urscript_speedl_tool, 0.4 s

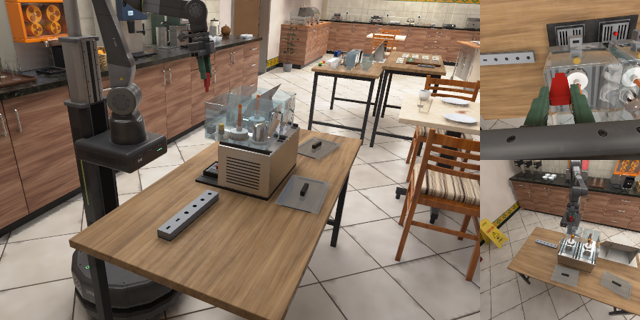R -117 277 1356, 16 98 -8, 43 1 90, 27. Base. Camera 714, 2 42 91, 100 -4 0

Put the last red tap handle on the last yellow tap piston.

speedl(in_tool([0.054, 0.092, 0.171, 0.02, 0.00, -0.02]), a=5)
rq_move(255)
set_base([0.000, 0.000, 0.000])
